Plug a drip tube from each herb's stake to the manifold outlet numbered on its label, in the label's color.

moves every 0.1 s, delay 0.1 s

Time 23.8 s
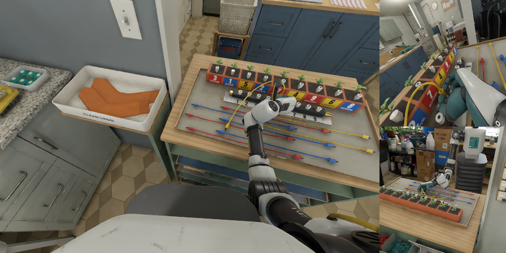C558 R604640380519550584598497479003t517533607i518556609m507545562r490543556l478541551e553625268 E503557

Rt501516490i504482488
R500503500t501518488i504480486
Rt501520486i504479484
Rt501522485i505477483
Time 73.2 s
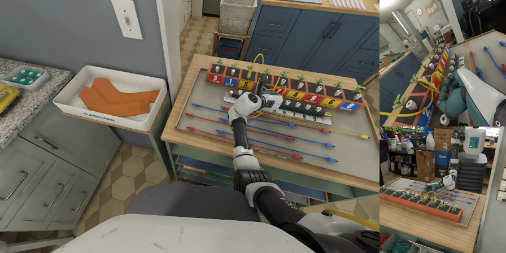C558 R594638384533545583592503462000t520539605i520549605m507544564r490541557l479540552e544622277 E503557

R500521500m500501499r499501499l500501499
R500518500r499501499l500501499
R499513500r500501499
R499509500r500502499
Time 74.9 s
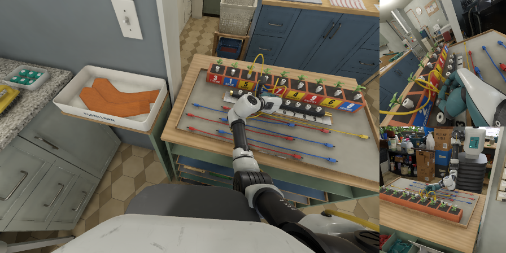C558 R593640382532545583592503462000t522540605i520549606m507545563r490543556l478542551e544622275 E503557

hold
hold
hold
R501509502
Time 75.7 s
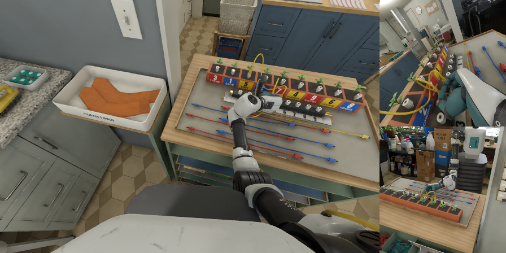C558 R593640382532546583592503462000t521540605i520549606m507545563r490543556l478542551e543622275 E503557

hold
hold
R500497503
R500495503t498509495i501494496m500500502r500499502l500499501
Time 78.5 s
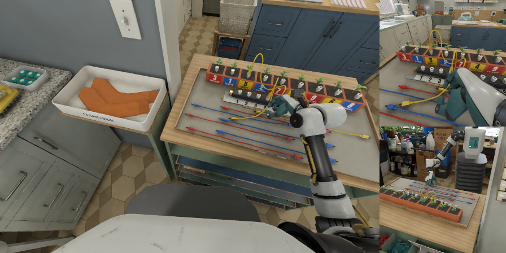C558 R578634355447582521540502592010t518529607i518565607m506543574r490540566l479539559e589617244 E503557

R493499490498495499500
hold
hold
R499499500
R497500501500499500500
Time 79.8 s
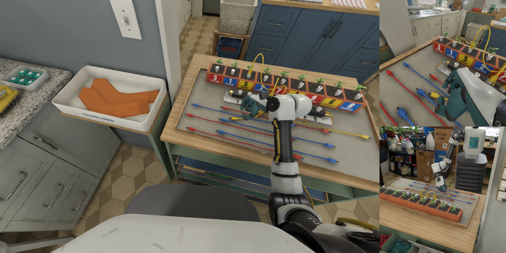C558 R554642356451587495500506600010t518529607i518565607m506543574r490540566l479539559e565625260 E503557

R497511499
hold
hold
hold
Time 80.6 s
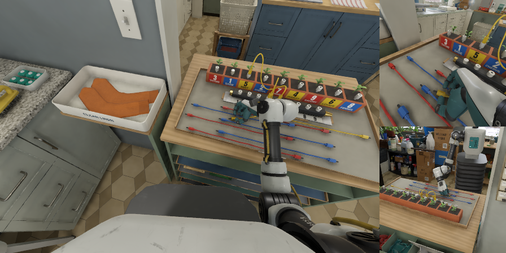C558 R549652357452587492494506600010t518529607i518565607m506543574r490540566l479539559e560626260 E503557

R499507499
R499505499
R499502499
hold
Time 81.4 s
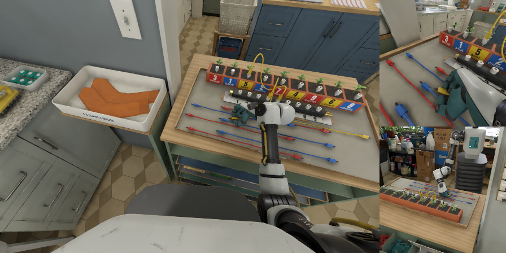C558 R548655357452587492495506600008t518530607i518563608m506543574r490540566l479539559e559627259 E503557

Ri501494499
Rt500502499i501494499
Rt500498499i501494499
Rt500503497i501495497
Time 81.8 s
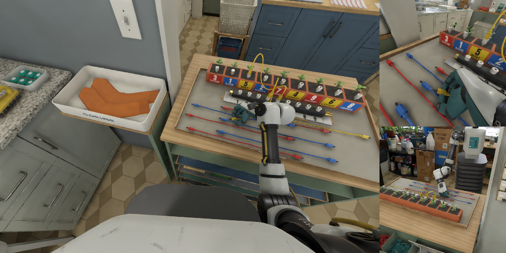C558 R548655357452587492495506600003t518533607i519558609m506543574r490540566l479539559e559627259 E503557

Rt501513493i502487492m500500497r500500498l500501498
Rt502522488i504482486r500500497l501500497
Rt502523487i502479484m500500497r500500497l501500497
R499496500i500479485m500500497r500500497l501501497
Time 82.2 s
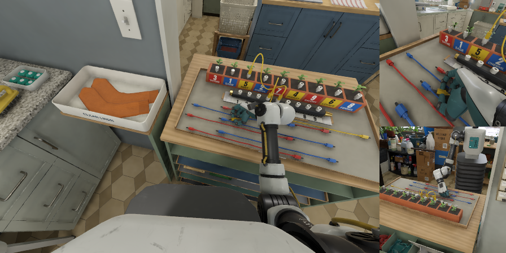C558 R548655356452587492495506600001t518534606i521557608m506543571r490540564l479539557e559627259 E503557

R499493500i503478484m500500497r500500497l501500498
R499491500t503518490i503481487m500500497r500500497l500500498
R499489500t503514493i503485490m500500497r500500497l500500498
R499488499t502510495i502488493m500500497l500500498
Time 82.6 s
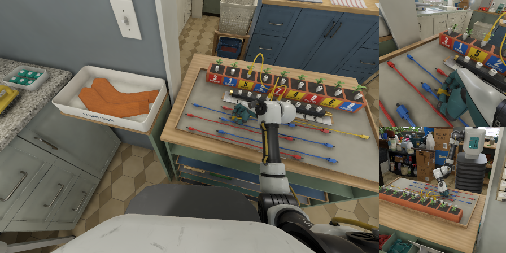C558 R548653357452587492495506600000t516535606i519557609m506543568r490540560l479539554e559627259 E503557

R499487499m500500497r500501497l500501498
R499486500m500500497l500501498
R499487500
R499490499m500501498r499501499l500501499
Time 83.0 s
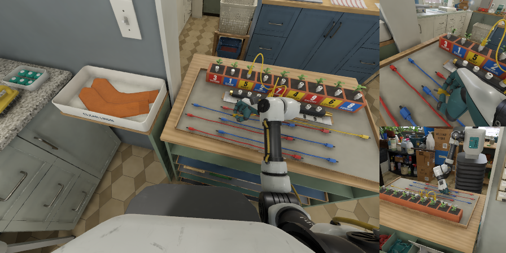C558 R548648357452587492495506600000t517535606i518557609m506543564r490540557l479540552e560626260 E503557

hold
hold
Rm500501500r500502499l500501500
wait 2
R507487500505497497500
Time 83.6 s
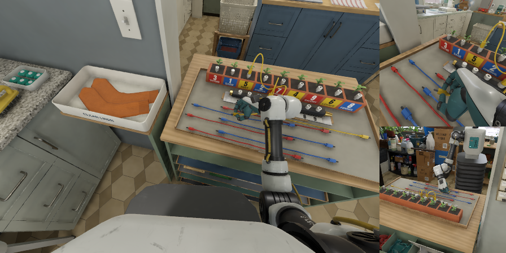C558 R548646357452587492495506600001t517535606i518557609m506545562r490542556l478542551e560626261 E503557

R517475501510493495500
R527475502515489492500
R534481502519486490500
R534486502520485489500t502512494i503487492
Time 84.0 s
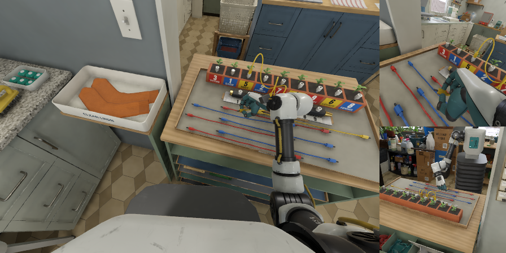C558 R556639358459591500485493599001t517535606i518557609m506545563r490543556l478542551e570624259 E503557

R532488502520484489500t502514493i503485490
R530489502521484489500t503516492i504483489
R529489501521485489500t503518490i504482487
R528490501521485488500t503520488i504480485
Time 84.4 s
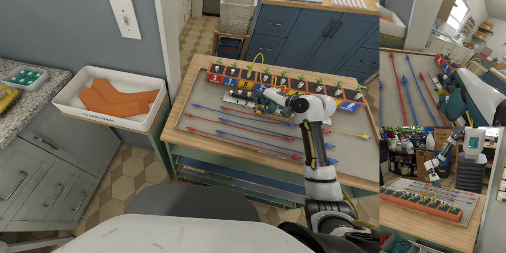C558 R571634360472594521459469586001t517535606i518557609m506545563r490543556l478542551e588617253 E503557

R527490502521485488500t503522486i505478483
R527491502521484489500
R527491501520485488500t503520488i504480485
R526491502519492484500t504521486i505478483
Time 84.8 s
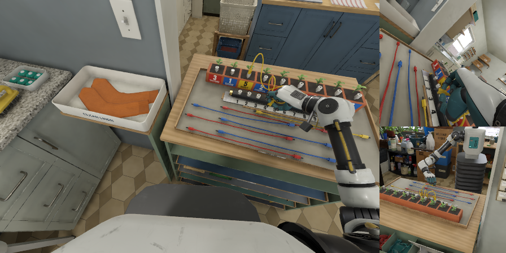C558 R584630362480587544435454561001t516535606i519557609m506545563r490543556l478542551e601606249 E503557

R526491502519498480500t503518490i504481487
R526491501519501479500t503514493i503485490m500500499r500501499l500500499
R527491501519502479500t502510495i502488493
R529492502518503478500
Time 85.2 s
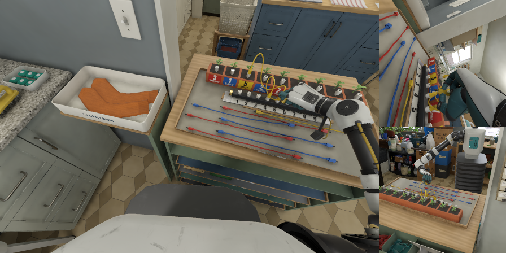C558 R597626363499574567420460544001t516535606i518557609m506545562r490543556l478542551e609599243 E503557

R530492504518503478500
R530492508518503479500
R531494513518503479500
R530496524518503479500
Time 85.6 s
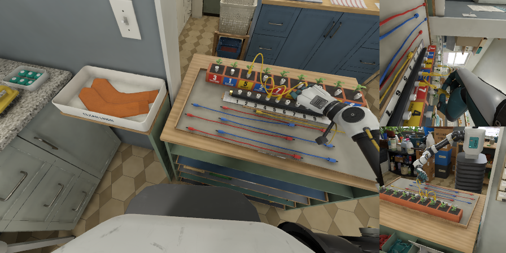C558 R611623366522550584411475538001t517535606i518557609m506545562r490544555l478542550e612594239 E503557

R527498534516503481500
R519500539509501489500t502512494i503487492m500500501r500500501l501500501
R513501539503500496500t502513494i503486491
R508501532t502515492i503484489
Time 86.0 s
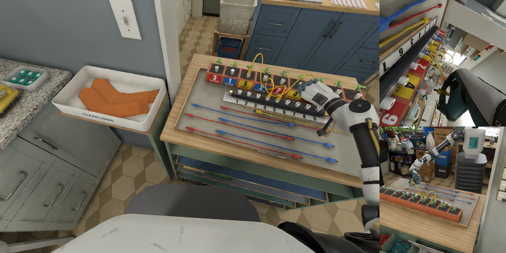C558 R624621380535524591408490538001t517535606i518557609m506545562r490544555l478542550e605601252 E503557

R506501524t503517491i504482488
R505501516t503518490i504482487
R503501511t503517491i503482488
R500500505t503512494i503486492m500500499r500500499l500500499
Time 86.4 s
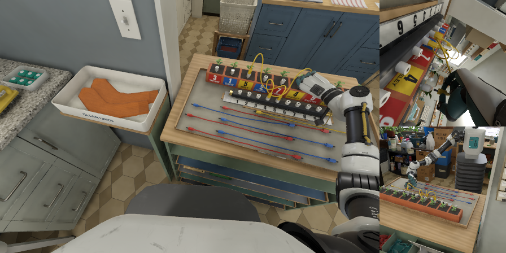C558 R627623391534523591408490537001t516535606i519557609m506545563r490544556l478542551e599601267 E503557

Rt502511495i502488493
hold
Rm500500501
R499498499
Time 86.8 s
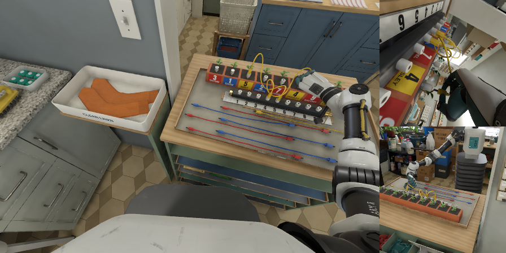C558 R627624393535523591408490538001t516535606i518557609m506545562r490543555l478542550e598600270 E503557

hold
R498498500498500501500
R498499501495500502500
R498500501495500503500
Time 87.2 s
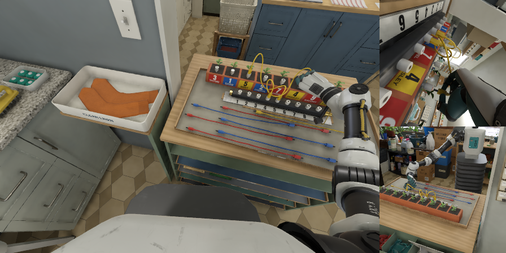C558 R628624393535524591408490538001t516535606i519557609m506545563r490543555l478542550e598600271 E503557

R498501500
R499502499
R499502499
R499501499
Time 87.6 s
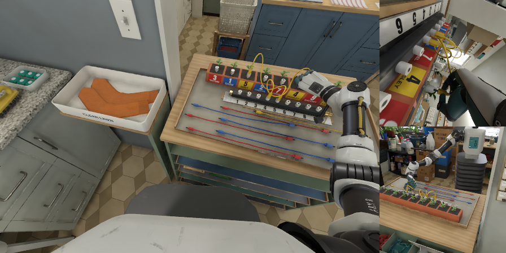C558 R627625394534530589408489538001t516535606i519557609m506545563r490543555l478542550e597599272 E503557

R498502499
R498503499t503513493i503486491l500500501
R499503498t503516492i503484489
Rt504518490i504482487
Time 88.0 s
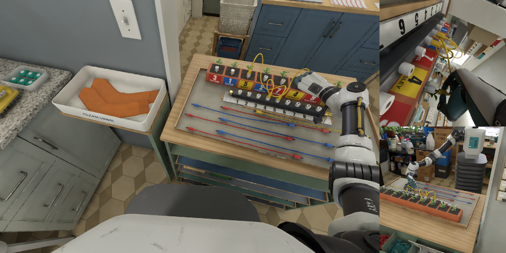C558 R627626394534529589408489538001t516535606i518557609m506545563r490543555l478542550e597599273 E503557

Rt505520489i505480486
Rt505522487i505478484
R499501499t505523486i505478483
hold
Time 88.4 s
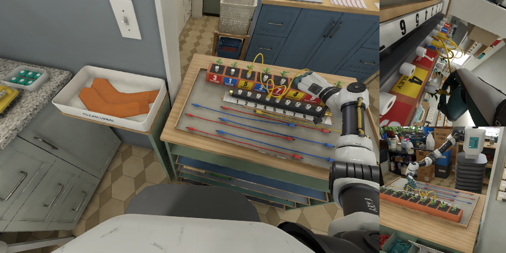C558 R628626394534529589408489538001t515535606i518557609m506545563r490543555l478542551e597599273 E503557

R499502499
R499504499
R499507499
R499508499
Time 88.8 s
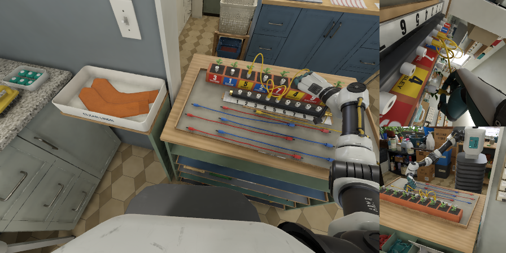C558 R628627394534529589408489538001t515535606i518557609m506545563r490543555l478542551e597599274 E503557

R499508499
R499507499
hold
hold
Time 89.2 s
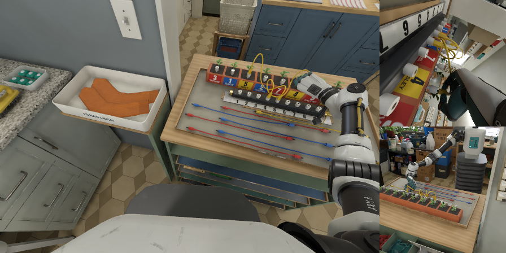C558 R628628395534529590408489538000t515536605i518557609m506545563r490543555l478542551e597599275 E503557

R499503499t506521487i505478484r500500501
R499500499t505513493i503486490m500499504r500498503l501498502
R499499500t503502499i500499497m500499506r500497507l501498506
R499498500t502496501i499505499m500498509r500499506l501498505
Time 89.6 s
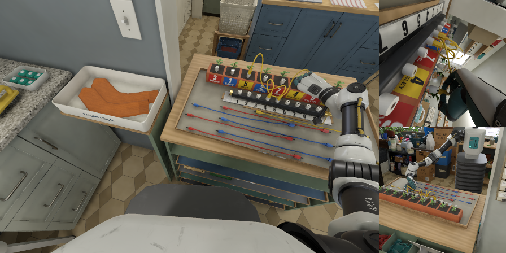C558 R628627394534530589408489538000t515535606i519557609m506544565r490542557l478541552e597599274 E503557

R499495500t502495501i499506499m500499507r500499504
R499491500i499505500m500500505r500500502l500500502
R499487500r500500502
R498488500t501500500r500500502l500500502
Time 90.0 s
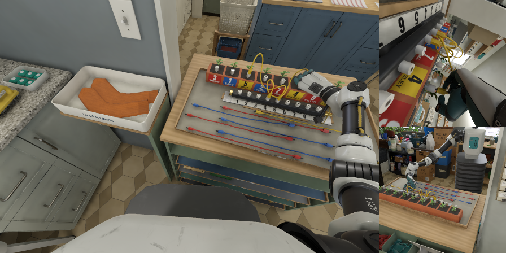C558 R628625394534530589408489538008t517531606i518564608m506543573r490541563l478540557e596599273 E503557

R498492500t500501500i500499500m500500501r500500502
hold
Rr500499501l501500501
Rr500499501
Rt500504500i501495500
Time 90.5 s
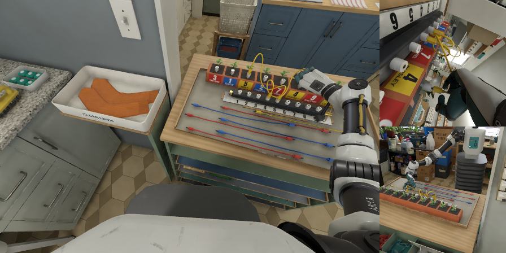C558 R628623395534530589408489538007t518531606i518563608m506543574r490541565l478540559e597599273 E503557

hold
Rt500504500i501495500
Ri500495500
Ri500495500
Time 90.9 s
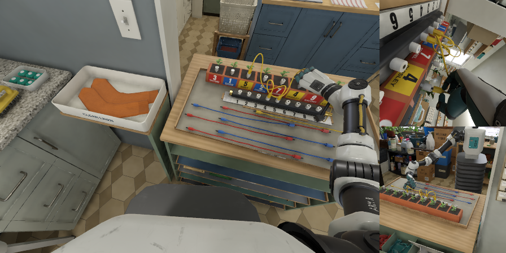C558 R628623395534530589408489538001t518535607i519558608m506543574r490540566l479540559e597599273 E503557

Rt500498499i500499499
Rt501504497i501494497m500500499r500501499l500500499
Rt501510494i502490493m500500497r500500497l500500497
R499498498t502514493i503487492
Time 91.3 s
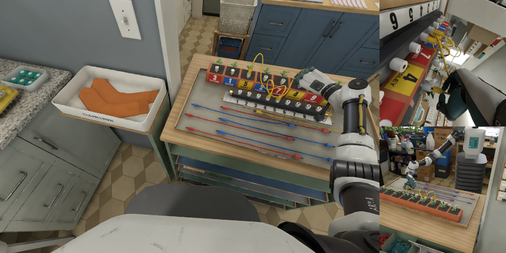C558 R628623395534530589408489538000t517535606i519555607m506543574r490540565l479540559e597599273 E503557

R500502498t501512494i502490494m500500497r500500497
R500506497t502509495i502492496m500500497r500500497l501501498
R500510497t502510495i502491495m500500497l501501498
R501515497t502511494i501488494m500500497r500500497l500501498
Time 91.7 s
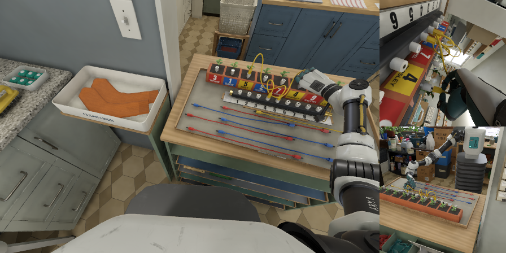C558 R628623395534529590408489538000t518537605i522554607m506543569r491540561l479540555e597598274 E503557

R503519496t502512493i500487492m500500497l500500498
R503520497t503513493i502486492m500500497r499500497l500500498
R503520498m500500497r499501498l500500498
Rr500501498l500501498
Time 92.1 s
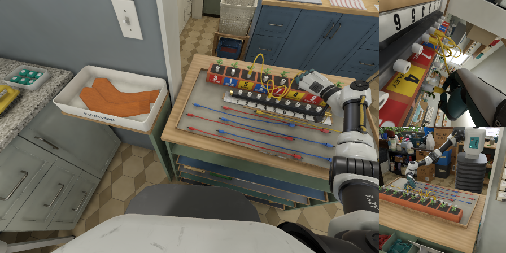C558 R629625396533528590408488538000t515539604i519555607m506543566r490540558l479541553e598598277 E503557

R502515497i503485492m500501498
R501511497r500501499l500501499
R501507498
R501505498
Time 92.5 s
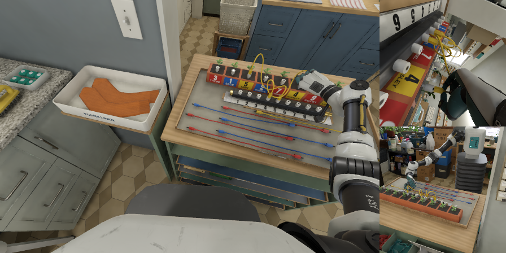C558 R629624395533529590408488538000t515539604i519555607m506544563r490541557l478542551e598598276 E503557

R500504498m500501499r500501499
hold
hold
R501508499499500499500
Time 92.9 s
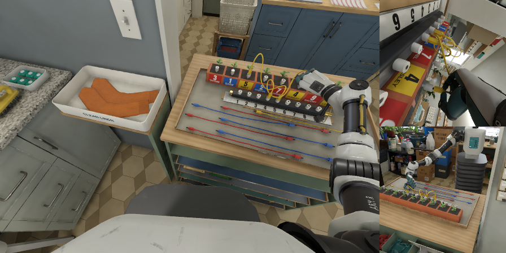C558 R629624395534529589408488538000t516539604i519555607m506545563r490542556l478542551e597598274 E503557

R503511499
R503514499
R502517498
R502518498
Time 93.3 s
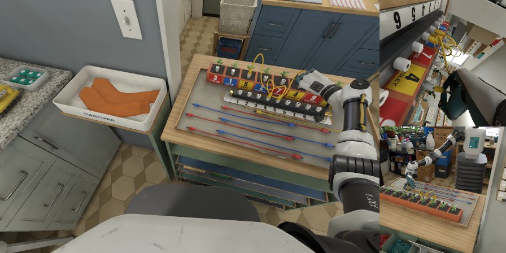C558 R630625396534529590408488538000t516540604i519555607m506545562r490542556l478542551e598597277 E503557

R502516498
hold
hold
hold
R500511497
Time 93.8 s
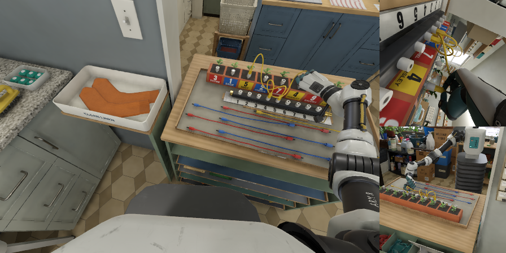C558 R630626396534529590408488538000t516540604i519555607m506545562r490542556l478542551e597597278 E503557

R498506496
R497502496
R497499496
R497499496
